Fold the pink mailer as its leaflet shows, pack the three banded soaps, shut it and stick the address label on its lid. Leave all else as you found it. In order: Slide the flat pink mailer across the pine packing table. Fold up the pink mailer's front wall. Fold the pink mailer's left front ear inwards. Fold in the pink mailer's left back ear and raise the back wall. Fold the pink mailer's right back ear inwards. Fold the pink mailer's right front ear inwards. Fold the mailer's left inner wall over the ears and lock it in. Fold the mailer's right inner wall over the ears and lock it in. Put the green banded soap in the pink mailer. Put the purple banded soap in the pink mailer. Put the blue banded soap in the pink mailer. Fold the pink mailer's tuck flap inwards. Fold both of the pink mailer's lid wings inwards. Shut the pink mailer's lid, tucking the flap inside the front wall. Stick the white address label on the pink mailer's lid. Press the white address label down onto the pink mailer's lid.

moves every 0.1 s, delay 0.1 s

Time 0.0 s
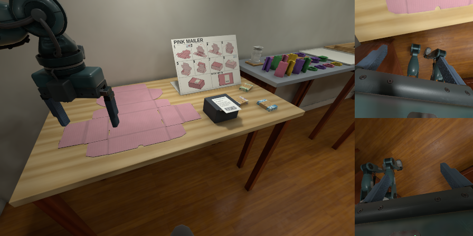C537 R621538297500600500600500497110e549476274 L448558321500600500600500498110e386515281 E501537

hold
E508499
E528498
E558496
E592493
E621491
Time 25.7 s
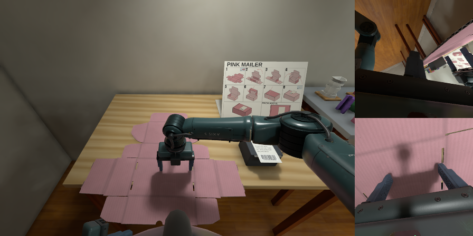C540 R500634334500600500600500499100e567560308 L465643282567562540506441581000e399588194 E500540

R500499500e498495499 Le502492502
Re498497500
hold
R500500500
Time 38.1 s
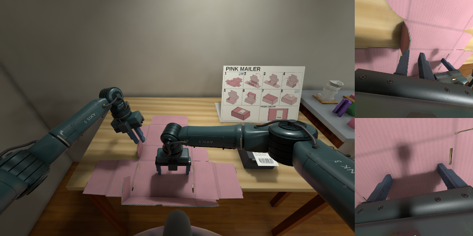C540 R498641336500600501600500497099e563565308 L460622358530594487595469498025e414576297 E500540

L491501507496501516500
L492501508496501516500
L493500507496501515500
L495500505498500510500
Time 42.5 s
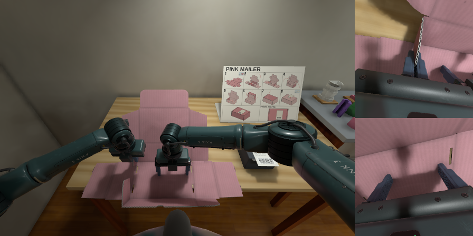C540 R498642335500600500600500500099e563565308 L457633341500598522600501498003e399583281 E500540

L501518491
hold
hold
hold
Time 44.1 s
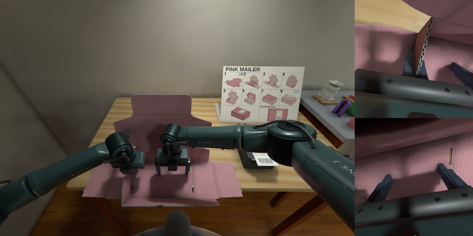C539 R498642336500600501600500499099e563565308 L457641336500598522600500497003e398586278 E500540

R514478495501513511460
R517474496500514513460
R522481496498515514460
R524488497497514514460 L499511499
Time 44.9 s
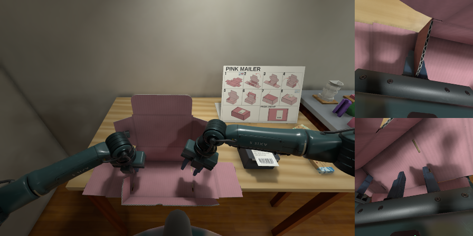C540 R514630331467594504587532463034e597564297 L457642337501598522600500496003e399586277 E500540

R534497504494514511500
R539498510493514509500
R544501521493512503500
R543503531492509497500
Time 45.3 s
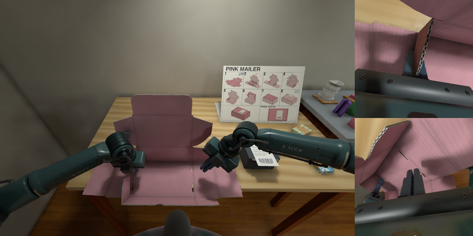C540 R528628332453588506571542444000e611563285 L457642337501598522600500496003e399586278 E500540

R533505541492510494500
R520507546492513494500
R504509544494515498500
R491509538496515503500
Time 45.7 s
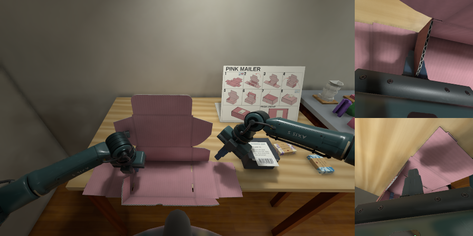C540 R543629350459591503561530426000e606563290 L457642337500597522600500496003e399586277 E500540

R483508524497513510500
R479506511498509515500
R478505502499506518500
R478504497498506518500
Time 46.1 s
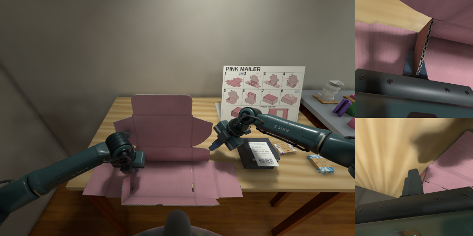C540 R538632358448585506545534417000e602567292 L457642337501597522600500496003e399586277 E500540

R482503485496508515500
R487502473495510511500
R491501463497509507500
R491500460500506503500e525495477
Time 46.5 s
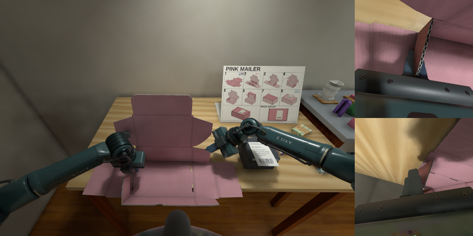C540 R530633352432572510527538412000e605573286 L457642337500597522600500496003e399586277 E500540

R490500468506499499500e517492486
R489500479511493496500
R488501488514489494500
R489502493514488493500
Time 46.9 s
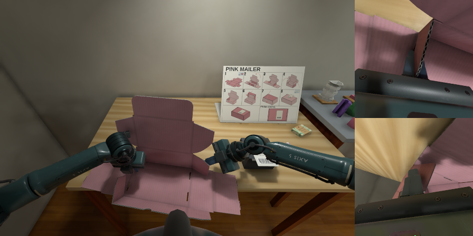C540 R526632339432571516527545415000e613571279 L457642337500598522600501496003e399586278 E500540

R489501496514487493500
R489501497514487493500
R489501497514487493500
R489501497514487493500
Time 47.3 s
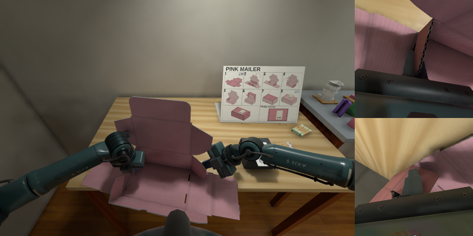C540 R523633336436574520545557431000e612570280 L457642337501598521600500496003e398586277 E500540

R488501497514487493500
R487501498515487493500
R484502500515487493500
R480503504514488493500
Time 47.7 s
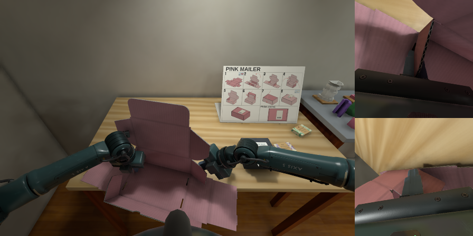C540 R519633335439576524561564454000e611570282 L456642337501598521600500494003e398586278 E500540

R473505511510491494500
R468507517507494496500
R468508520503496497500
R472508520
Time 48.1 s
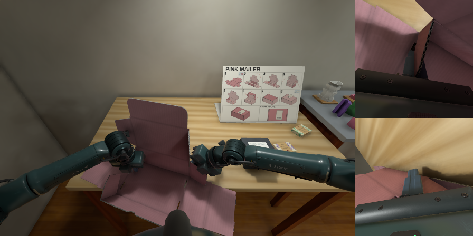C540 R510634339441575528570566472000e604573287 L456642337500598521600501495003e398586278 E500540

R478507513
hold
R486509500
hold
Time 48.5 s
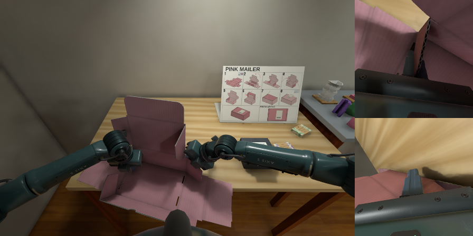C540 R506634345438573529569568475000e600574290 L453642338499598521600501500003e398586278 E500540

hold
R495505498
R503501497
R511498497
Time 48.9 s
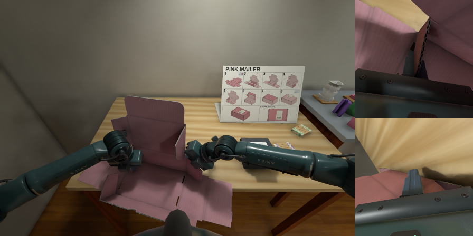C540 R506633344438572529568569475000e600574290 L454642338499598521600501499003e398586277 E500540

R518495498499501494500
R524494498
R529495497
R531496496 L505511496
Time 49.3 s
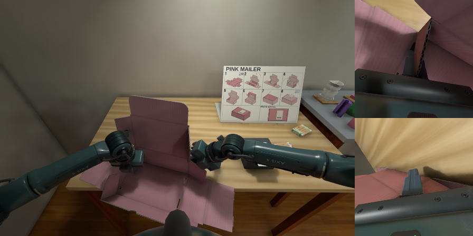C540 R513631342441575528571565475000e605571287 L455642337498598521600502498003e399586278 E500540

R528497496
R517499498
R507500500
hold
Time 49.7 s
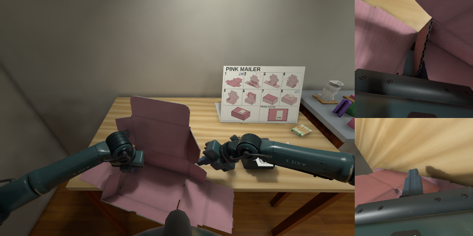C540 R524630340442576529572564474000e613567282 L455642337498598522600503498003e399586278 E500540

R500501501
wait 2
R500502501
hold
R500502501
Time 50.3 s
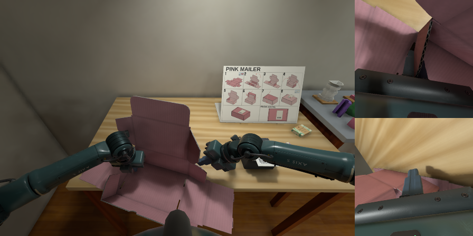C540 R524630340442577528572564474000e613567282 L455642337498598522600503498003e399586278 E500540

hold
hold
hold
R509493496494509501500
R520485490488519501500
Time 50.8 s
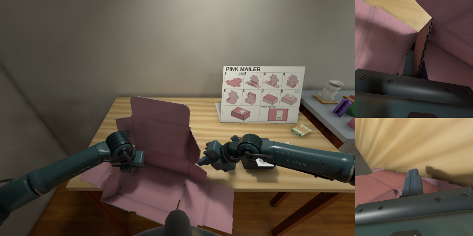C540 R524630340442577528572564474000e613567282 L455642337498598522600503498003e399586278 E500540

R529477486483528501500e521483483
R530474484480532502536e521480482
R524472484480534504500
R515472485482536505500
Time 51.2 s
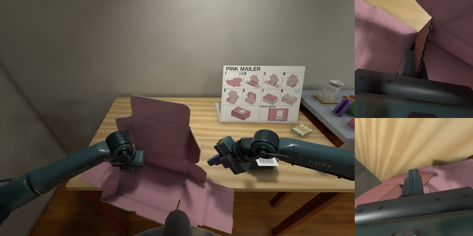C540 R534621334451581530554556438003e620561275 L455642337498598522600503498003e399586278 E500540

R505472486484537506500
R499472487486537507500
R496473488487537507500
R496473488487538507500
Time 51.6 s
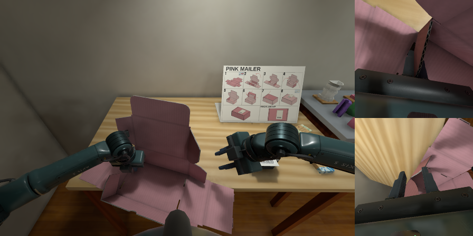C540 R537609327460585535509542409036e624557271 L455642337498598522600503498003e399586278 E500540

R495473488487538507500
R494473488486537508500
R490476492486537508500e484496524
R483479497487537507500
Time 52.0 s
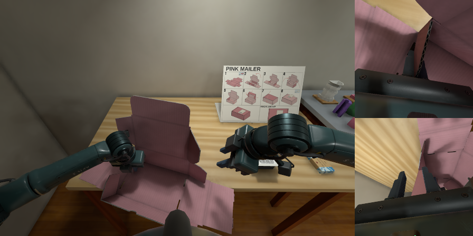C540 R535597322470587538456523413036e621557276 L455642337498598522600503498003e399586278 E500540

R475483502487538507500
R470487505487537507500
R471490506489533506500
R476492506491527505500
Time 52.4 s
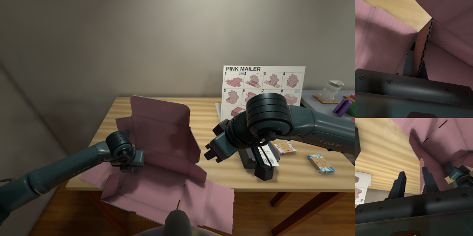C540 R526589321479591535416502446036e608557291 L455642337498598522600503498003e399586278 E500540

R486496504495516503500
hold
R500501501
hold
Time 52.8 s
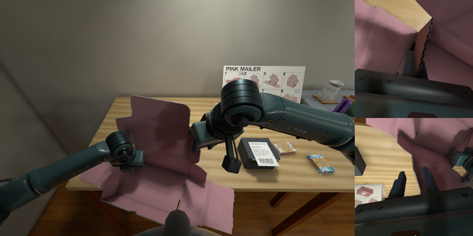C540 R519587323483593532405494469036e599558298 L455642337498598522600503498003e399586278 E500540

hold
hold
R499507502499501501486
R497514504
R496517505
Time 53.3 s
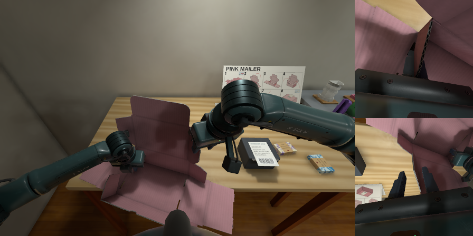C540 R519588323483593532405493470034e599558298 L455642337498598522600503498003e399586278 E500540

R496517505
R497517504499501500500
R497516504
R498510503
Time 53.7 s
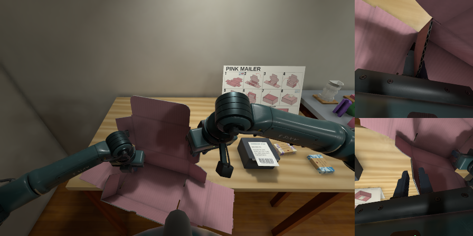C540 R517595324483593531405493471022e598562297 L455642337498598522600503498003e399586278 E500540

R499504502
hold
R500500501500500500478
hold
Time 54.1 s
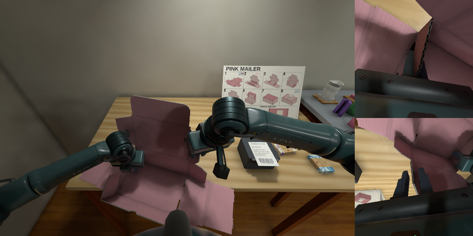C540 R517597325483594531405493471022e597563297 L455642337498598522600503498003e399586278 E500540

hold
hold
hold
hold
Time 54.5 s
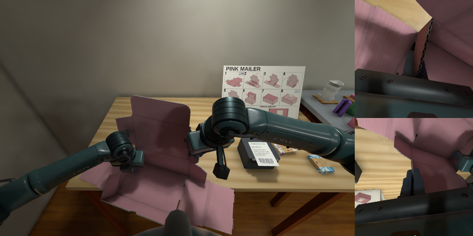C540 R517597325483594531405493471002e597563297 L456642337498598522600503498003e399586278 E500540

hold
L504508497
R501501503500500500500 L504505496
R502501504500499500500 L504503496
R502500505500498500500 L504502497
R502501506500496500500 L503502497
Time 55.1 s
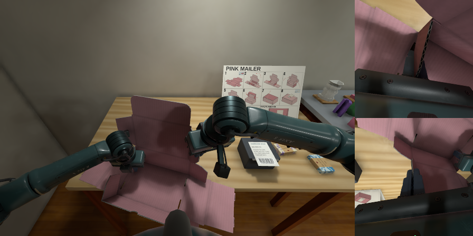C540 R517597325483594531405493471002e598563296 L456641336498598521600502497003e399586278 E500540

R503501509500495501500
R504501512500493501500 L503502496
R504501515500492501500
R504501518500491501500 L502503496
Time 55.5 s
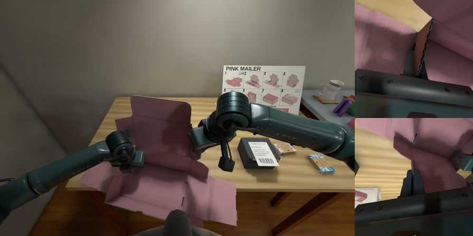C540 R519597329481594530407493464002e600562295 L456641336499598520600502497003e399586278 E500540

R504501519500490501500
R503501518500490501500 L502503496
R502501517500490500500
R501501515500492500500 L502503497
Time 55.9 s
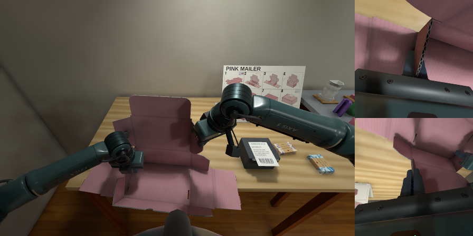C540 R521597336478594527412493453002e601561295 L456641335500598520600500497003e398586277 E500540

R500501512500493501500 L502503497
R499501508500495501500
R499500506500496500500 L502503497
R498500503 L502504497
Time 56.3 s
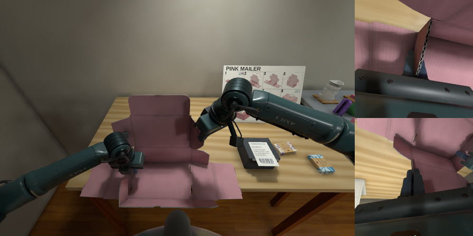C540 R523597341475594525417493445002e601561295 L456641335500598520600500498003e398586277 E500540

L502506498
R498501500500499501500 L502509498
L502512498
hold
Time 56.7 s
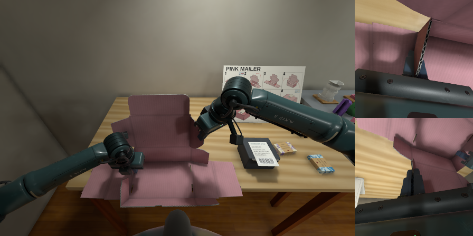C540 R523597343475594525418493444002e601560296 L456642335501598521600500498003e398586276 E500540

hold
R500501502500495501500 L501512498
R502501503500490502500
R503501505500486502500
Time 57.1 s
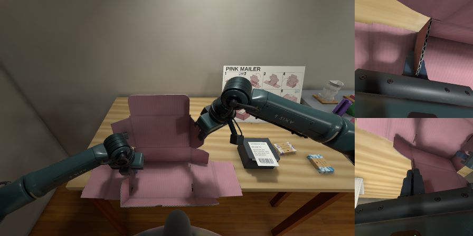C540 R523597343474594524419493442002e601560295 L456642335501598522600500498003e397586276 E500540

R503501506500484502500
R504501508500480503500
R505502509500476503500
R504502511500474504500
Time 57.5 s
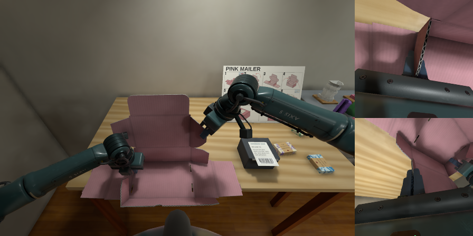C540 R525597345467593518434491425002e603560294 L456642335501598522600500498003e397586276 E500540

R503502511499472504500
R502503512499472504500
R501503512500472504500
R499503512500472504500
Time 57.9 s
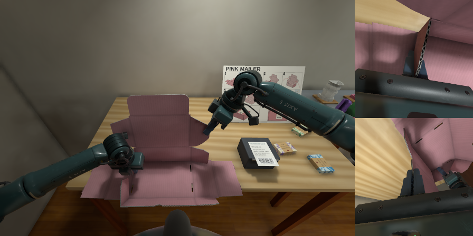C540 R528598350459591503466488407002e601560295 L456642335501598522600499498003e397586276 E500540

R497502512500472503500
R496502512500472503500
R495503512500472503500
R494503512499472503500
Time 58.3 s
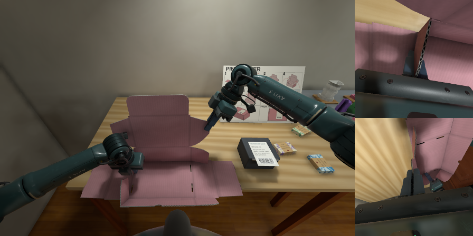C540 R529598355457589487504488401002e593559301 L456642335501598522600499498003e397586276 E500540

R493503512499473503500
R492503512499473503500
R492503511500474503500
R492502508500479503500
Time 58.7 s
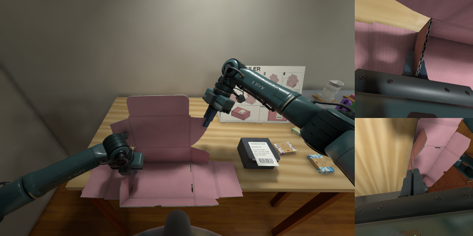C540 R527599360461587471542489410002e578556308 L456642335502598522600499497003e397586276 E500540

R493502506500485502500 L501513498
R494501504499489501500
R494501505499490501500
R495501504499490501500
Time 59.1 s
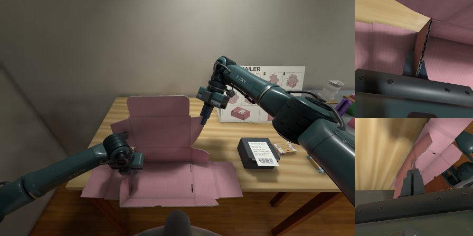C540 R525599362466586462563491423002e563551311 L456642335502598522600499497003e397586276 E500540

Re462488500
hold
R499501500499503500500
R501501498499507499500
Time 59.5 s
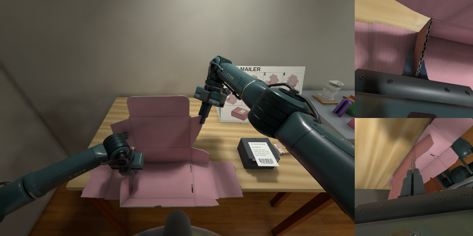C540 R525600363469586459569491428002e552548311 L456642335502598522600499497003e397586276 E500540

R502501496500509499500
R502501495500510499500e539510497
R502501495499513499500e534508495
R503500492499520498500
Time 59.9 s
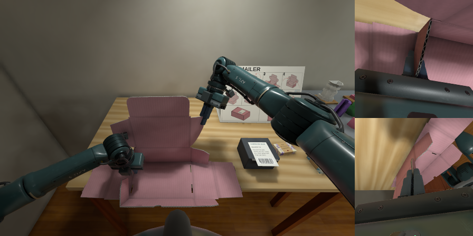C540 R526600362466587464560491421002e566553311 L456642335501598522600499497003e397586276 E500540

R504500489499527497500
R502500486499530496500
R501500486498530496500
R499501486498530497500
